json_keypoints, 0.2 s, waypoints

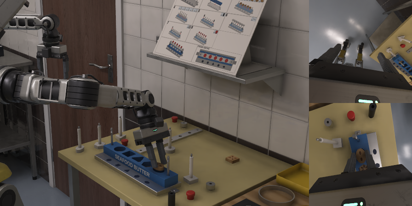R 177 -619 72, -16 -36 -92, -91 42 0, 28. L 401 -48 248, 0 0 -100, 0 -100 0, 110. Base. Camera -1106 -1205 757, 86 40 -32, 43 -90 0
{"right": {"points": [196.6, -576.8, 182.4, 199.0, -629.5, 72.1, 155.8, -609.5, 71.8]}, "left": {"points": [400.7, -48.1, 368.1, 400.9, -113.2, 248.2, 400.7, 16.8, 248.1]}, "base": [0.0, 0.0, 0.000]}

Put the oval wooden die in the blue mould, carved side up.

{"right": {"points": [196.5, -576.8, 176.1, 186.4, -623.7, 65.6, 168.2, -615.3, 65.5]}, "left": {"points": [400.8, -48.1, 368.1, 401.0, -113.2, 248.2, 400.8, 16.8, 248.1]}}
